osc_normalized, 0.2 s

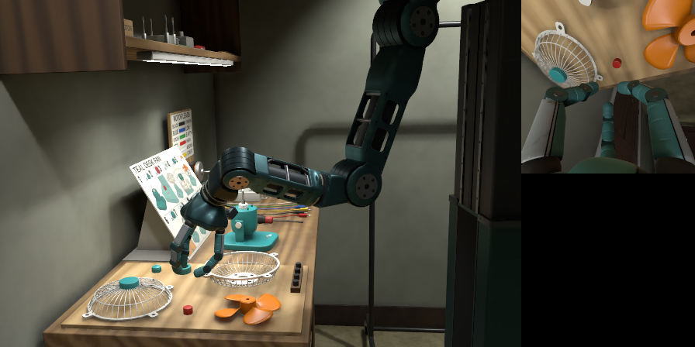R 545 101 115, 37 8 -93, -42 90 -9, 34, tips 0 -25 152, 21 12 153, -22 13 153. Base. Camera 383 1102 495, 1 -98 -19, -100 0 -3

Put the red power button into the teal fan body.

[-0.028, -0.017, -0.018, -0.186, 0.076, 0.457, 0.54, 0.000, 0.000, 0.000, 0.000, 0.000, 0.000, 0.000, 0.000, 0.000, 0.000, 0.000, 0.000]
